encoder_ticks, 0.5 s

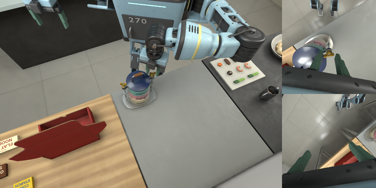R joints 145 79 -90 123 -62 115 -130, 310 -379 339, 0 0 -100, 0 100 0, 110. L joints 116 27 -89 117 99 -92 81, 378 72 191, -2 0 -100, 15 99 0, 35. Torso joints 468. Base. Camera 837 105 817, -47 -9 -88, -18 98 -1
3702,2946,1023,3448,1338,3358,573,110,3367,2359,1041,3374,3173,1007,2969,35,468,0,0,2048

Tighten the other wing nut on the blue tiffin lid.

3700,2947,1022,3449,1336,3356,572,110,3405,2359,996,3375,3194,1047,3718,35,468,0,0,2048
